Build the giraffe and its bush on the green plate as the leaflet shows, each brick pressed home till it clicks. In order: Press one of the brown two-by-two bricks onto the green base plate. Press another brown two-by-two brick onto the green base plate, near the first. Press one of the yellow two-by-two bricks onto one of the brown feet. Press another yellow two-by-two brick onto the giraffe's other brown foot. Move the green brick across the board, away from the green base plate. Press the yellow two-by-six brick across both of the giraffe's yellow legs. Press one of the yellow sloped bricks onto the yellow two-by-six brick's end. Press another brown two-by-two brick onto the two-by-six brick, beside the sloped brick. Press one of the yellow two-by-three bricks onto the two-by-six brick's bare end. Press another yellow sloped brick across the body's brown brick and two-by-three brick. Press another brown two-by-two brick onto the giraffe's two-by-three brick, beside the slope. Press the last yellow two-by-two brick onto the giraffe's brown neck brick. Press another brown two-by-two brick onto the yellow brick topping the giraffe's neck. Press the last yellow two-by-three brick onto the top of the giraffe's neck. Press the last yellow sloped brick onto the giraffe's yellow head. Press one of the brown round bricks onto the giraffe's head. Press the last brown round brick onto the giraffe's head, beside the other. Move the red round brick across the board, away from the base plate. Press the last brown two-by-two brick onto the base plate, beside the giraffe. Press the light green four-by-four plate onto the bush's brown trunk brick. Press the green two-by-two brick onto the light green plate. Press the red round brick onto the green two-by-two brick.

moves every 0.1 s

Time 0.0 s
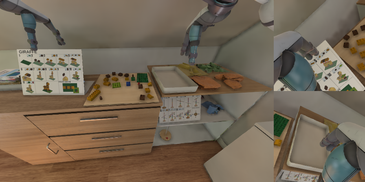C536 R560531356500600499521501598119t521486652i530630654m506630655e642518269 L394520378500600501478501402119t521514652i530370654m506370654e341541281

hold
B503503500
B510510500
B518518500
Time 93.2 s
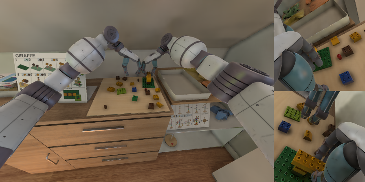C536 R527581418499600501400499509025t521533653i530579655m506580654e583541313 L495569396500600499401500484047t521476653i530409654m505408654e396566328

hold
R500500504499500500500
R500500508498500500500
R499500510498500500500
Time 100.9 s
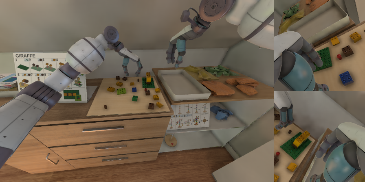C536 R553542370500600500485500599044t521526654i530590655m505590654e641515269 L495569396500600499401500484045t521475653i530409654m506409654e396566328

R512483476499518500500
R512483476499518500500e504483487
R513484476499518499500e503483488
R512485478499517499500e501483490
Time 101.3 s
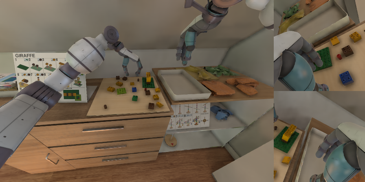C536 R558534360499600500512500599044t521526654i530590655m505590654e644508263 L495569396500600499401500484045t521475653i530409654m506409654e396566328

R507490486499511499500e500490495
Re499495499 L502501498500501500500
L510504490500508500500
L519507480500515500500
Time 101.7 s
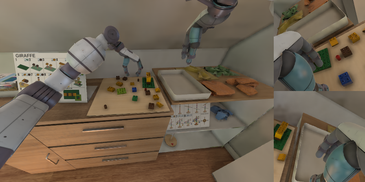C536 R560532356500600499522501598044t521526654i530590655m505590654e644506262 L497569394500600499401500488045t521475653i530409654m506409654e397566328

L525509474500519500500
L526508473500519500500
L525508473500519500500
R500500500 L525508473500520500500
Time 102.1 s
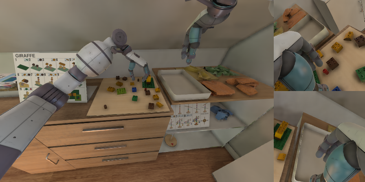C536 R560532356500600499522501598044t521526654i530590655m505590654e644505262 L507573383500600500401500515045t521475653i530409654m506409654e404570330

L525508473499520500500
L526508473499519500500e521503506
L525508473499519500500
L525508474500519500500
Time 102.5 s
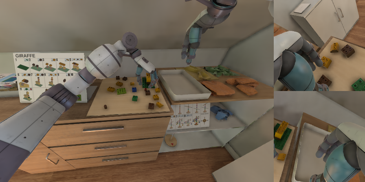C536 R560532356500600499522501598044t521526654i530590655m505590654e644505262 L517577371500600500410500543045t521475653i530409654m506409654e413572332

L525508473500519500500
L525508474500519500500
L525508473499519500500
L525509473499519500500
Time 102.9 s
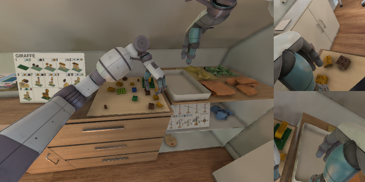C536 R560532356500600499522501598044t521526654i530590655m505590654e644506262 L528580360500600500425500566045t521475653i530409654m506409654e424575334

L523510475500518500500e523498505
L521510478500516500500e515489506
L512506486500510500500e507488505
L504502495499504500500
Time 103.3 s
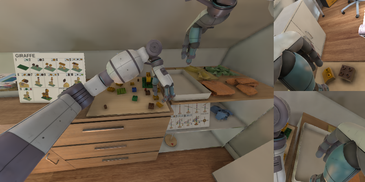C536 R560532356500600499522501598044t521526654i530590655m505590654e643505262 L536584351500600501442499581045t521475653i530409654m506409654e430572336

hold
hold
L492499502500492500500t500499500m500501500
L485499503500484500500t500498500
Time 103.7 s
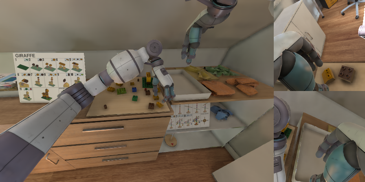C536 R560532356500600499522501598044t521526654i530590655m505590654e643505262 L535584351500600500439500579045t521475653i530409654m506410654e429572335

L479499504500480500500t501489498i500506499m500503499
L479500504500480500500t500498500i500502500m500502500
L480500504500480500500t500494500i500503500m500502500
L482500504500481499500t501488498i500508499m500505499
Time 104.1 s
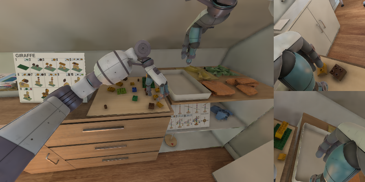C536 R560532356500600499522501598044t521526654i530590655m505590654e644505262 L527583353499600500419499559037t522469653i530412654m506412654e415574332

L481500504500481499500t500501500i500499500m499500500e467500489
L481499503500481500500t500506501m500499501
L480499503500481500500i500495501m500497501
L481500503500481500500
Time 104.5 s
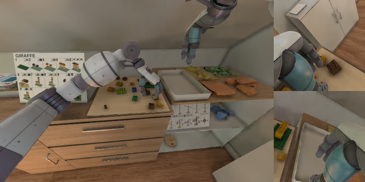C536 R560532356500600499522501598044t521526654i530590655m505590654e644506262 L519583354499600500406500534037t522470653i530412654m506412655e402574328

L481500504500481499500t500502500
L481499504501481499500
L480499504501481500500
L481500503500481500500
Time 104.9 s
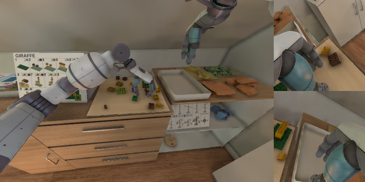C536 R560532356500600499522501598044t521526654i530590655m505590654e644506262 L511583356500600500400500506040t522472653i530412654m506412654e390574322

L481500504500481500500
L481500504500481500500
L481499505500480500500e477492487
L481500505500480500500
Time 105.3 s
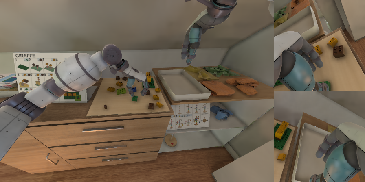C536 R560532356500600499522501598044t521526654i530590655m505590654e644506262 L503583358500600499403500477040t521472653i530412654m506412654e380572317

L482499505501481500500
L482499506501481500500
L482499507500481500500
L482500507500481500500
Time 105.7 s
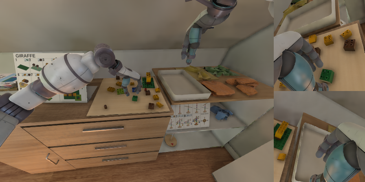C536 R560532356500600499522501598044t521526654i530590655m505590654e644506262 L495583360500600500413500451040t521472653i530412654m506412654e372570312

L482500508500481501500
L483500509501481501500
L485500512501481500500
L487500514500481500500
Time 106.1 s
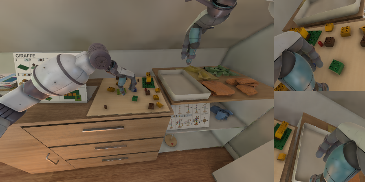C536 R560532356500600499522501598044t521526654i530590655m505590654e644506262 L488583365500600500430500429040t521472653i530412654m506412654e368569309

L491500516500481501500
L495500517501481501500e507496507
L501500517501481501500
L506499517501481501500
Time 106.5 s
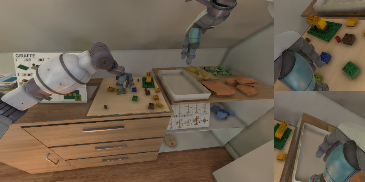C536 R560532356500600499522501598044t521526654i530590655m505590654e644506262 L485583372500600500453500412040t521472653i530412654m506412654e371568311

L511500515500481501500
L515500513500481500500
L517500510501480501500
L518500508501480501500
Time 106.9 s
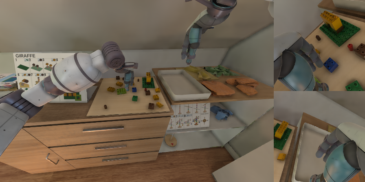C536 R560532356500600499522501598044t521526654i530590655m505590654e644506262 L491583377501600499480500402040t521472653i530412654m506412654e382570319

L520500506501481501500
L522500506501482501500e535498520
L532500506500487501500e541497522
L544499506500493501500e547498522
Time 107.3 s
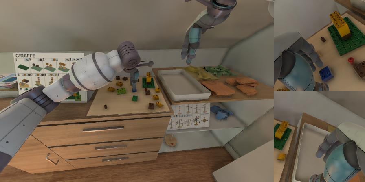C536 R560532356500600499522501598044t521526654i530590655m505590654e644505262 L500582380501600500505500400040t522472653i530412654m506412654e397570327

L553501504e552500521
L556499503e549489520
L556501502e545482518
L553499503e544485514
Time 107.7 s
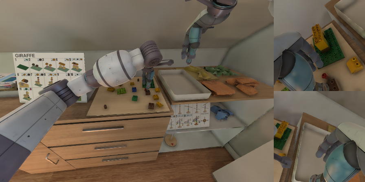C536 R560532356500600499522501598044t521526654i530590655m505590654e643505262 L520582381500600499507499400040t522472653i530412654m506412654e417566335

L547502501e542493510
L537504501
L521503501
hold
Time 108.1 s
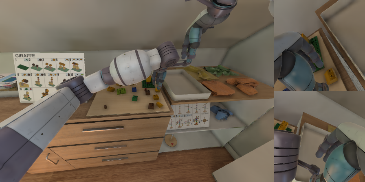C536 R560532356500600499522501598044t521526654i530590655m505590654e643505262 L538583382499600499507500400040t522472653i530412654m506412654e431564338

hold
hold
L505507503
L510514506500501500500
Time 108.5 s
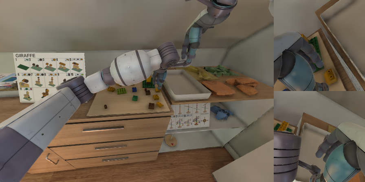C536 R560532356500600499522501598044t521526654i530590655m505590654e644505262 L539584382500600500507500400040t522472653i530412654m506412654e432565338

L510519505500502500500
L505518503501502499500
L501516501
L499513500
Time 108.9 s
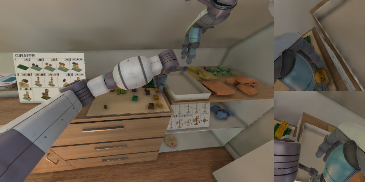C536 R560532356500600499522501598044t521526654i530590655m505590654e644505262 L542592384500600500504500400040t522472653i530412654m506412654e433569337

L500508500
L501503500
hold
hold
